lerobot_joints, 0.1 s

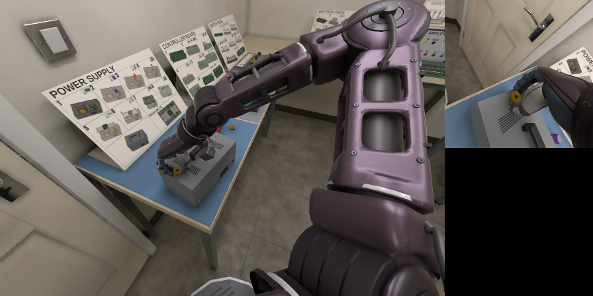R joints 134 47 -136 128 100 -28 10, 408 -79 129, 0 0 -100, 50 87 0, 26, tips 13 20 104, 20 58 106, 6 58 105, -8 35 51, -18 33 47. Torso joints 600. Base. Head -31 46. Camera 120 -44 482, 60 -36 -72, -51 -86 0
{"j1.pos": 133.6, "j2.pos": 47.0, "j3.pos": -136.1, "j4.pos": 128.3, "j5.pos": 99.8, "j6.pos": -28.3, "j7.pos": 10.5, "grip.pos": 32, "thumb_x.pos": 13.3, "thumb_y.pos": 19.9, "thumb_z.pos": 104.3, "index_x.pos": 20.1, "index_y.pos": 58.2, "index_z.pos": 105.7, "middle_x.pos": 5.7, "middle_y.pos": 57.8, "middle_z.pos": 105.2, "ring_x.pos": -8.1, "ring_y.pos": 34.7, "ring_z.pos": 51.4, "little_x.pos": -18.4, "little_y.pos": 33.1, "little_z.pos": 46.6, "t1.pos": 599.8, "forward.pos": 0.0, "left.pos": 0.0, "turn_left.pos": 0.0, "pan.pos": -30.8, "tilt.pos": 45.7}

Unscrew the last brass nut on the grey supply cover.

{"j1.pos": 132.6, "j2.pos": 46.8, "j3.pos": -132.6, "j4.pos": 134.5, "j5.pos": 73.9, "j6.pos": -37.4, "j7.pos": 52.1, "grip.pos": 31, "thumb_x.pos": 12.4, "thumb_y.pos": 20.6, "thumb_z.pos": 104.9, "index_x.pos": 20.4, "index_y.pos": 58.3, "index_z.pos": 105.8, "middle_x.pos": 5.7, "middle_y.pos": 57.7, "middle_z.pos": 105.1, "ring_x.pos": -8.0, "ring_y.pos": 32.4, "ring_z.pos": 53.8, "little_x.pos": -18.3, "little_y.pos": 32.9, "little_z.pos": 47.3, "t1.pos": 600.7, "forward.pos": 0.0, "left.pos": -0.1, "turn_left.pos": 0.0, "pan.pos": -30.8, "tilt.pos": 45.7}
